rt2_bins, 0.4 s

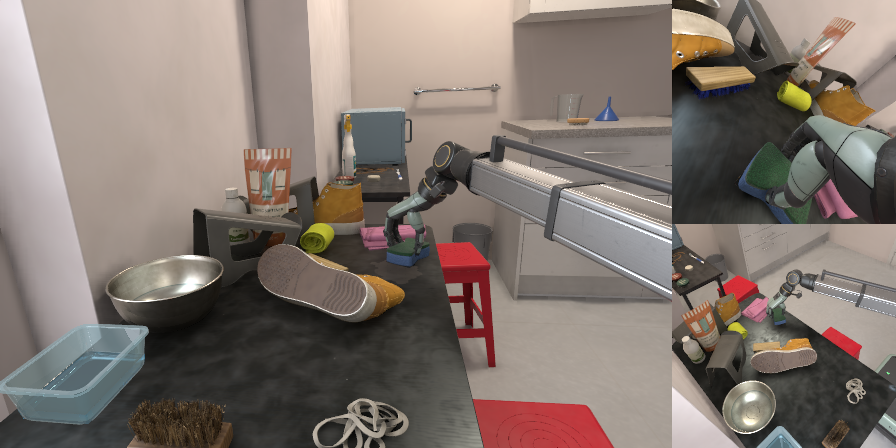R 785 425 28, 0 0 -100, 43 91 0, 39, tips 16 14 125, 21 68 126, 4 67 126, -13 63 122. Camera -148 436 379, 94 15 -30, 14 -99 -4

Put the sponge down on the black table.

0 128 128 128 128 128 128 174 128 127 129 128 131 128 128 130 128 128 131 128
